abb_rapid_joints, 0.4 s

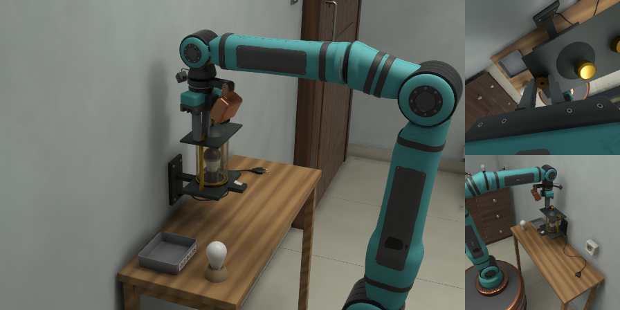R joints 21 -10 102 0 88 -168, 517 -175 1034, 0 0 -100, -54 -84 0, 24. Camera 335 1326 1662, 6 -91 -41, -100 -7 1
MoveAbsJ [21.1,-10.4,102.4,0.1,87.9,-168.4], vmax, fine, tool0;
g_MoveTo 24.1;

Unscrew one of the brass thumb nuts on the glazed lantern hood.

MoveAbsJ [21.0,-10.4,101.9,0.1,88.4,-151.7], vmax, fine, tool0;
g_MoveTo 34.1;
